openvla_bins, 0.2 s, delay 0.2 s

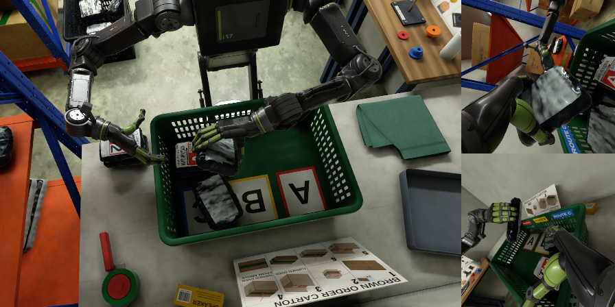R -222 -61 906, 84 -30 44, 43 87 -24, 96, tips 15 -36 106, 21 130 107, 4 130 108, -13 131 105, -30 123 86. L -35 1 824, -41 80 44, 91 34 23, 96, tips 15 16 120, 21 -115 118, 4 -113 122, -13 -112 119, -28 -108 100. Base. Camera 1087, -1 -41 -91

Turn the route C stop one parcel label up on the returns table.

143 126 118 145 142 110 255 128 128 128 128 128 128 128 128 128 128 128 128 128 128 128 128 106 123 100 127 139 255 128 128 128 128 128 128 128 128 128 128 128 128 128 128 128 128 128 128
